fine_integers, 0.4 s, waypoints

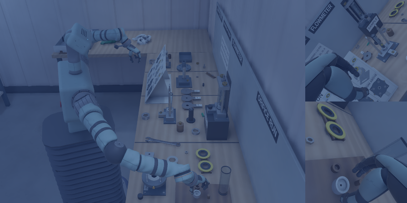R 459 -595 55, -1 0 -100, 99 17 -1, 48, tips 13 9 105, 20 70 105, 5 70 105. L 402 282 317, 0 0 -100, -87 49 0, 17, tips 12 -19 104, 12 -59 105, 6 -37 62. Base. Camera 51 -1377 1148, 22 80 -56, 96 -29 -4
45938,-59519,5478,-20199,-24029,78,4833,1274,903,10478,2010,6985,10509,527,7006,10535,40244,28241,31750,-15850,27117,14,1671,1243,-1874,10437,1233,-5947,10510,561,-3663,6209,0,0,0

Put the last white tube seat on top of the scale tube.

45653,-59003,2410,-20237,-24079,12,4869,1279,894,10478,2015,7019,10470,532,7060,10525,40234,28240,31746,-15855,27125,-10,1658,1253,-1882,10438,1225,-5919,10509,555,-3677,6166,9,7,0
